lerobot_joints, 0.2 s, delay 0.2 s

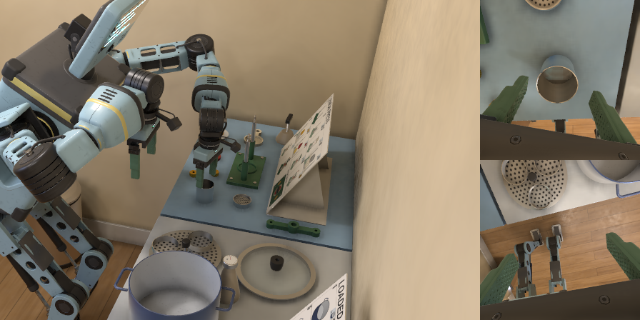R joints 150 52 -85 118 -59 106 -109, 386 -226 329, 0 0 -100, 0 -100 0, 110. L joints 134 27 -112 105 100 -72 59, 480 106 88, -1 0 -100, -25 -97 1, 77. Torso joints 369. Base. Camera 791 -1416 1132, -12 84 -53, 98 19 9
{"right_j1.pos": 149.9, "right_j2.pos": 51.6, "right_j3.pos": -84.6, "right_j4.pos": 117.7, "right_j5.pos": -58.9, "right_j6.pos": 105.8, "right_j7.pos": -108.6, "right_grip.pos": 100, "left_j1.pos": 134.4, "left_j2.pos": 27.4, "left_j3.pos": -112.4, "left_j4.pos": 105.3, "left_j5.pos": 99.6, "left_j6.pos": -71.8, "left_j7.pos": 59.3, "left_grip.pos": 70, "t1.pos": 369.3, "forward.pos": 0.0, "left.pos": 0.0, "turn_left.pos": 0.0}

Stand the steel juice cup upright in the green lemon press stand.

{"right_j1.pos": 149.9, "right_j2.pos": 51.6, "right_j3.pos": -84.6, "right_j4.pos": 117.7, "right_j5.pos": -58.9, "right_j6.pos": 105.9, "right_j7.pos": -108.5, "right_grip.pos": 100, "left_j1.pos": 132.7, "left_j2.pos": 27.7, "left_j3.pos": -113.3, "left_j4.pos": 105.6, "left_j5.pos": 97.5, "left_j6.pos": -70.5, "left_j7.pos": 59.8, "left_grip.pos": 63, "t1.pos": 369.3, "forward.pos": 0.0, "left.pos": 0.0, "turn_left.pos": 0.0}
